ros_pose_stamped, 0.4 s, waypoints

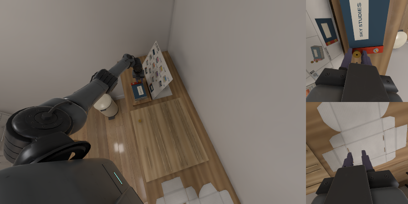R 139 -358 160, 3 -20 -98, -55 -82 15, 30. L 512 550 97, 0 0 -100, -73 68 0, 31. Base. Head 47 66. Camera 201 43 942, 28 30 -91, 73 -68 0
right_pose: {position: {x: 0.1393, y: -0.3579, z: 0.1598}, orientation: {x: 0.953, y: -0.285, z: 0.045, w: 0.093}}
right_gripper: {position: 0.0296}
left_pose: {position: {x: 0.5124, y: 0.5500, z: 0.0971}, orientation: {x: 0.397, y: -0.918, z: -0.002, w: 0.001}}
left_gripper: {position: 0.0310}
base: {forward: 0.0000, left: 0.0000, turn_left: 0.000}
head: {pan: 0.819, tilt: 1.152}

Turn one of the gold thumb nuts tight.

right_pose: {position: {x: 0.1401, y: -0.3586, z: 0.1600}, orientation: {x: 0.953, y: -0.285, z: 0.045, w: 0.093}}
left_pose: {position: {x: 0.5121, y: 0.5505, z: 0.0970}, orientation: {x: 0.771, y: -0.637, z: -0.001, w: 0.001}}
base: {forward: -0.0001, left: -0.0002, turn_left: 0.000}
head: {pan: 0.818, tilt: 1.152}
